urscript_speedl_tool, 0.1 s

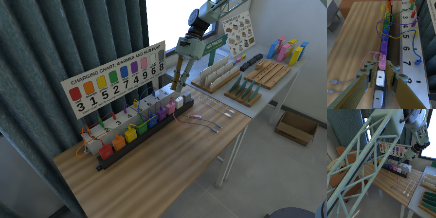R 57 563 805, -33 80 -50, -69 16 71, 25. Camera 744, -1 66 75, 100 2 0

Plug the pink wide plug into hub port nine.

speedl(in_tool([0.005, -0.030, -0.017, -0.04, -0.12, 0.16]), a=5)
rq_move(219)
